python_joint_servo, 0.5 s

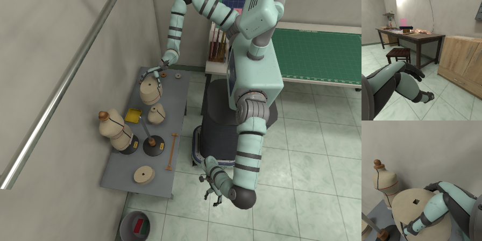R joints 113 47 -131 116 3 -41 -149, 501 -41 355, 13 76 -64, 98 -21 -5, 81, tips 13 -12 102, 17 94 101, 3 97 100. L joints 11 77 -76 115 68 -125 -82, 140 536 116, 37 63 -68, 86 -50 0, 40, tips 13 -13 105, 18 -66 105, 4 -66 106. Torso joints 328. Base. Camera 271 584 1134, 5 -46 -89, -100 -6 -2
right.servo_j([1.977, 0.823, -2.291, 2.032, 0.060, -0.721, -2.595])
right.gripper.move(0.081)
right.move_thumb(0.013, -0.012, 0.102)
right.move_index(0.017, 0.094, 0.101)
right.move_middle(0.003, 0.097, 0.100)
left.servo_j([0.199, 1.337, -1.334, 2.005, 1.190, -2.178, -1.423])
left.gripper.move(0.040)
left.move_thumb(0.013, -0.013, 0.105)
left.move_index(0.018, -0.066, 0.105)
left.move_middle(0.004, -0.066, 0.106)
torso.move(0.328)
base.move(0.000, 0.000, 0.000)

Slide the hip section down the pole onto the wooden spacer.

right.servo_j([2.155, 0.752, -2.226, 1.765, -0.106, -0.204, -2.634])
right.gripper.move(0.080)
right.move_thumb(0.013, 0.011, 0.105)
right.move_index(0.016, 0.074, 0.106)
right.move_middle(0.004, 0.087, 0.103)
left.servo_j([0.199, 1.334, -1.334, 2.001, 1.188, -2.176, -1.424])
left.gripper.move(0.041)
left.move_thumb(0.013, -0.012, 0.105)
torso.move(0.329)
